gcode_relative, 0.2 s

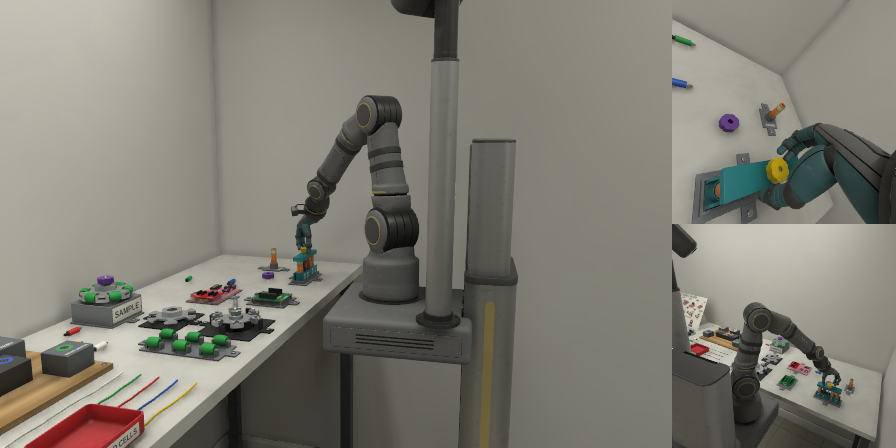R 356 -284 97, 0 1 -100, 59 -81 -1, 43, tips 12 11 105, 20 67 105, 5 67 106. Base. Camera -125 1271 436, 24 -96 -16, -97 -24 0

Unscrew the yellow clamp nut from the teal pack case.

G91 G1 X-0.2 Y-0.7 Z0.4 A-0.1 B0.1 C-13.6 S44.1
